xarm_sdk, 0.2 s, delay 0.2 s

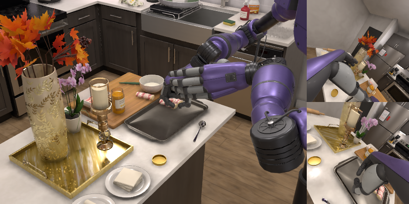R 597 -403 139, 1 9 -100, 92 -40 -3, 2, tips 29 62 196, 31 102 198, 11 77 122, -17 71 110, -39 71 97. L 580 -163 460, 38 -86 -35, -92 -40 -2, 168, tips 26 18 216, 37 -182 218, 7 -183 219, -22 -184 213, -49 -181 180. Camera 925 1186 1149, -11 -85 -52, -99 14 -1
right.set_servo_cartesian([597.1, -402.8, 139.2, -178.5, -5.2, 66.3])
right.set_gripper_position(9)
right.move_thumb(29.4, 61.7, 195.7)
right.move_index(31.2, 102.2, 197.8)
right.move_middle(10.9, 77.4, 121.8)
right.move_ring(-17.0, 71.1, 109.5)
right.move_little(-39.0, 71.3, 97.5)
left.set_servo_cartesian([579.6, -163.4, 460.0, -177.0, -69.2, -69.5])
left.set_gripper_position(850)
left.move_thumb(26.3, 18.5, 216.2)
left.move_index(36.8, -182.3, 218.3)
left.move_middle(7.0, -182.9, 219.3)
left.move_ring(-21.9, -184.0, 212.7)
left.move_little(-49.1, -180.7, 180.0)

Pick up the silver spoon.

right.set_servo_cartesian([534.6, -371.3, 88.1, -179.3, 3.4, 62.4])
right.set_gripper_position(51)
right.move_thumb(29.3, 56.1, 195.4)
right.move_index(30.1, 108.4, 197.7)
right.move_middle(11.0, 77.3, 126.7)
right.move_ring(-17.0, 71.8, 114.2)
right.move_little(-36.7, 68.6, 104.3)
left.set_servo_cartesian([578.9, -163.2, 460.9, -176.7, -69.3, -69.8])
